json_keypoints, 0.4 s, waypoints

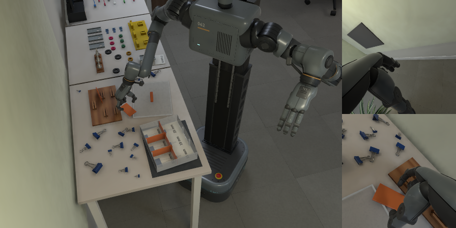R 335 -401 41, -11 13 -99, 89 -43 -15, 39, tips 17 9 115, 27 84 117, 6 44 75, -13 40 67. L 420 438 501, 0 0 -100, -100 0 0, 96, tips 17 13 122, 29 -106 123, 6 -107 125, -18 -107 121. Base. Camera 1275 520 1383, -56 -37 -74, -53 85 -3
{"right": {"points": [348.5, -416.4, 159.6, 309.3, -388.6, 45.8, 361.5, -413.7, 36.8], "thumb": [17.4, 8.7, 115.4], "index": [27.1, 83.7, 116.8], "middle": [5.6, 44.0, 74.5], "ring": [-13.1, 40.5, 67.0]}, "left": {"points": [420.0, 437.6, 621.4, 361.9, 437.6, 501.4, 477.9, 437.6, 501.4], "thumb": [16.9, 12.8, 121.9], "index": [29.1, -106.0, 123.5], "middle": [5.6, -107.0, 124.6], "ring": [-18.0, -107.0, 121.0]}, "base": [0.0, 0.0, 0.000]}

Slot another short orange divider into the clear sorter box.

{"right": {"points": [348.4, -416.9, 130.8, 308.7, -387.6, 17.5, 361.3, -412.8, 8.0], "thumb": [17.4, 8.5, 115.4], "index": [27.3, 84.2, 116.5], "ring": [-13.2, 40.4, 67.1]}, "left": {"points": [419.5, 438.2, 621.2, 361.5, 438.2, 501.2, 477.5, 438.2, 501.2]}, "base": [0.2, 0.0, 0.000]}
